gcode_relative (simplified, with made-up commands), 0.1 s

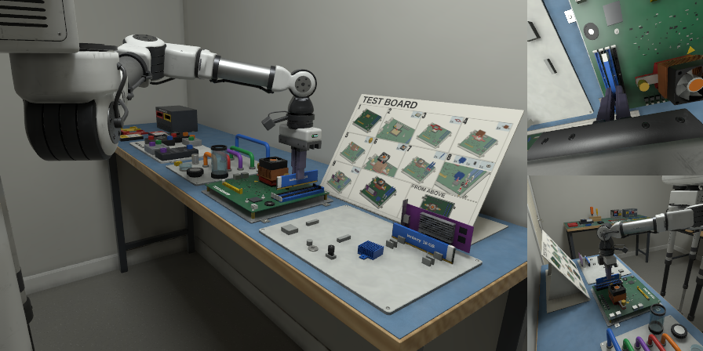R 753 112 75, 0 0 -100, 2 100 0, 5. Base. Camera 147 -606 353, 55 79 -29, 82 -57 1

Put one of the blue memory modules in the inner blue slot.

G91 G1 X0.3 Y0.5 Z-1.3 A0.0 B0.0 C0.0 S0.1
